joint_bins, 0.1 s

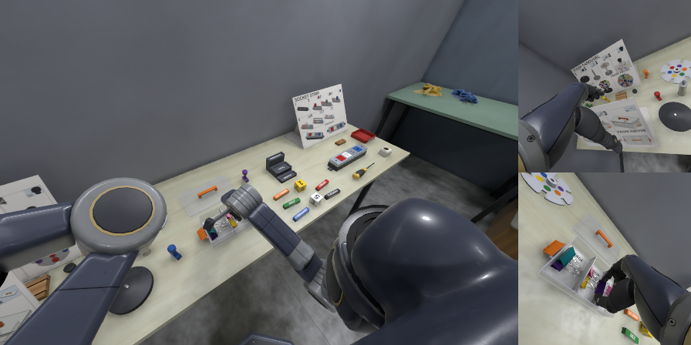R joints 43 19 -56 112 -2 -88 12, 475 -203 98, 0 -18 -98, 100 2 0, 16, tips 15 25 124, 15 67 125, 7 45 63, -10 43 56, -22 41 51. L joints -36 99 57 113 -79 -97 -55, 433 319 374, 0 0 -100, -94 -34 0, 96, tips 15 12 123, 21 -106 124, 4 -106 125, -13 -107 122, -28 -104 102. Torso joints 601. Base. Camera 102 -48 668, 60 -42 -68, -57 -82 0

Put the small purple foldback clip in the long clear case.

137 130 134 122 136 134 116 3 128 128 128 128 128 128 128 128 128 128 128 128 128 128 128 128 128 128 128 128 128 128 255 128 128 128 128 128 128 128 128 128 128 128 128 128 128 128 128 128 128 128
